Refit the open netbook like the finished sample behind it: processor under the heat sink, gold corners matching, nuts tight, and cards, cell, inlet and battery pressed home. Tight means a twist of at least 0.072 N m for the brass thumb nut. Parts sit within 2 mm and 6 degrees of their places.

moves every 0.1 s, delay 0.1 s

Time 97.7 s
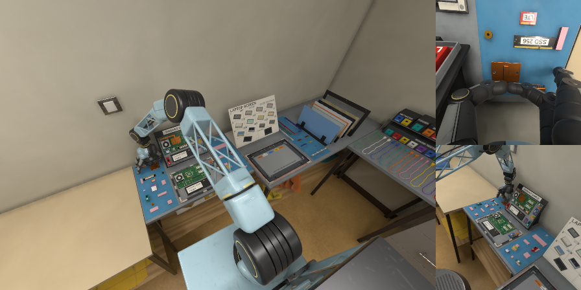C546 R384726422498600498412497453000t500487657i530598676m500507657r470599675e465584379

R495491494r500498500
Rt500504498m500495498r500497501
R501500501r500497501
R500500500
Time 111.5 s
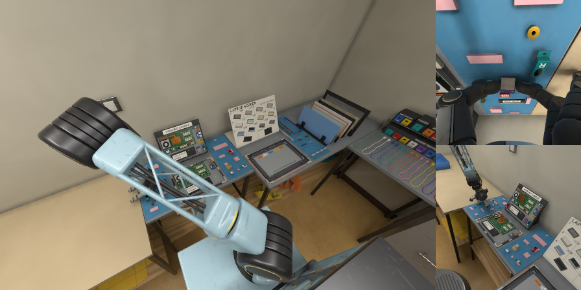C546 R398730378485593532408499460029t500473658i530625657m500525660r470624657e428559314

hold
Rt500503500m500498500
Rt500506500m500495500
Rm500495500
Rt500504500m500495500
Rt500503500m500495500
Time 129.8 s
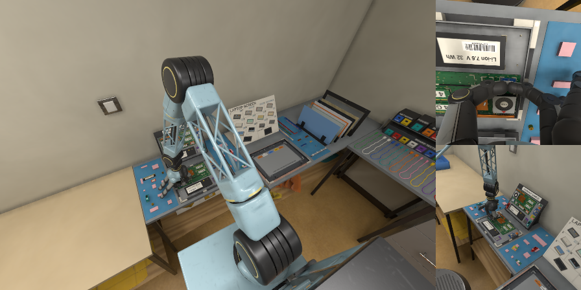C546 R438731384499600499412498452000t500487657i530624657m500508659r470619662e473553364

hold
Rt500503501
hold
R499508500t500498501m500505501r500505496
R499502500t500493502m500510502
R499495500t500488502m500515502
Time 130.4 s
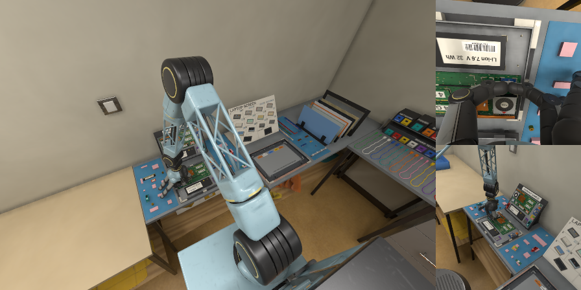C546 R438731384499600499412498452000t500488656i530624657m500509658r470620661e473553364

R499490500t500486502m500516502r500504496
R499488499t500492501m500507501
R494489497t500499500m500499500
R486491494498501500500r500504496
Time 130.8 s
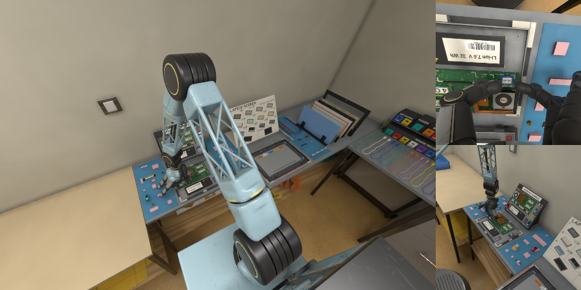C546 R437727383499600498412498452025t500476658i530624657m500523661r470622660e475550363

R476495489497501499500
R469499486497501498500
R461500482496501498500
R456500480496501498500
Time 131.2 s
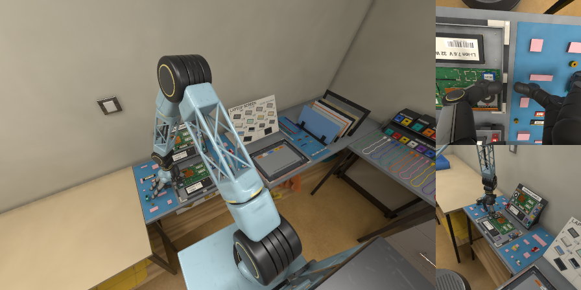C546 R426725378501600494412498453019t500477658i530624657m500520660r470622660e472551361

R455501479495501498500
R455500479495501498500
R458500481496501498500
R462500483497501499500
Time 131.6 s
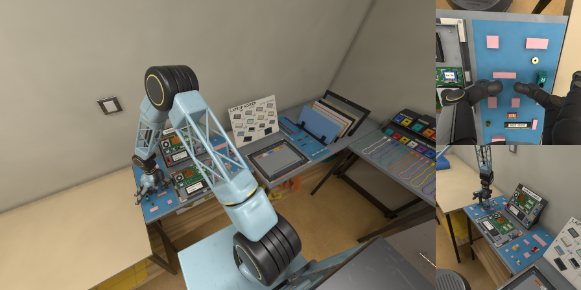C546 R407725369504599487411498455019t500478658i530624657m500520660r470622660e463557360

R468501485497501499500
R475500488497501499500
R483500492
R488500495499500500500
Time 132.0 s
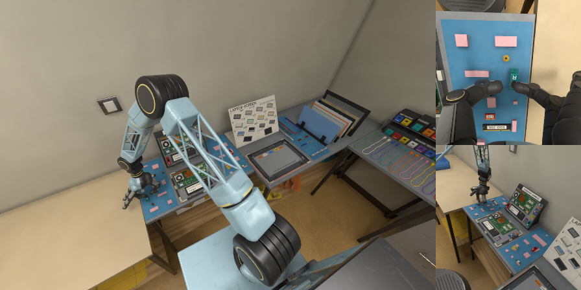C546 R394726363506598483410498457019t500478658i530624657m500520660r470622660e455562358

R494500497
R499500499
hold
hold
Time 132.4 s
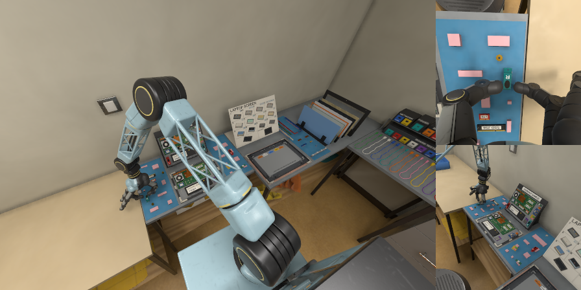C546 R391726362506598483410498456019t500478658i530624657m500520660r470622660e453564358

R501504500499501500500
R501508500
R501509500
R500507500
